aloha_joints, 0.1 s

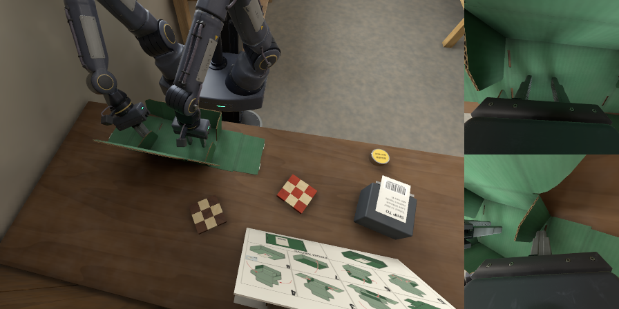R joints -9 19 -11 120 23 27 -39, 433 -136 870, 27 44 -86, 32 -88 -35, 0. L joints -55 42 -35 104 6 49 19, 410 31 855, 0 0 -100, -3 -100 0, 40. Torso joints 432. Base. Camera 776 260 1548, -44 -12 -89, -20 98 -4
[-0.958, 0.725, -0.616, 1.824, 0.105, 0.847, 0.333, 0.37, -0.148, 0.330, -0.184, 2.100, 0.407, 0.479, -0.675, 0.00, 0.432, 0.000, 0.000, 0.000]

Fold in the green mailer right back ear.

[-0.949, 0.733, -0.610, 1.832, 0.110, 0.831, 0.325, 0.37, -0.301, 0.356, -0.269, 2.092, 0.351, 0.441, -0.410, 0.00, 0.432, 0.000, 0.000, 0.000]
